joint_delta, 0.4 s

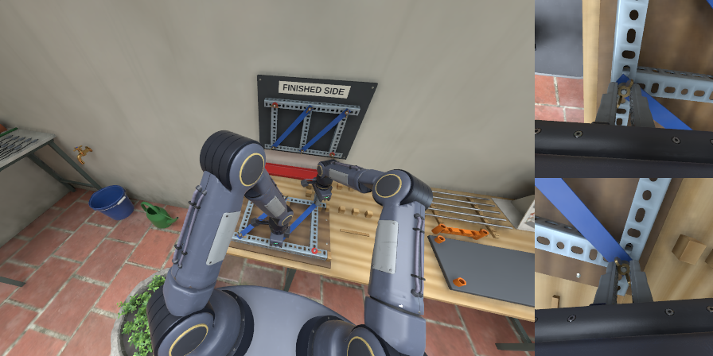R joints -1 66 11 64 -36 58 -85, 607 -122 872, 0 0 -100, 93 37 0, 14. L joints -37 52 -15 115 -16 24 134, 368 40 871, 0 1 -100, 100 3 0, 14. Torso joints 580. Base. Camera 51 15 1594, 67 14 -73, 20 -98 0

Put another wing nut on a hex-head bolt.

R455498410499592476914486 L594489610503304527143486 B500500500
